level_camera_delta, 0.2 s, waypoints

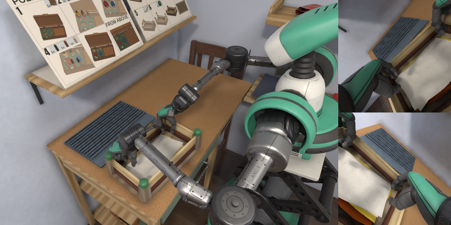R -7 698 707, 9 99 -7, -84 12 53, 25, tips 15 27 125, 23 66 125, 6 67 125, -10 40 66, -21 39 60. L -145 697 540, 10 99 -9, 66 -13 -74, 25, tips 15 -27 124, 23 -67 125, 6 -67 126, -10 -40 66, -22 -39 60. Base. Camera 1585, 0 65 76, 100 0 0

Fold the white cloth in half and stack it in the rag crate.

R500490500500500500499t500500500i500500500m500500500r500500500l500500500 L500490500500500500499t500500500i500499500m500500500r500500500l500500500 B500500500
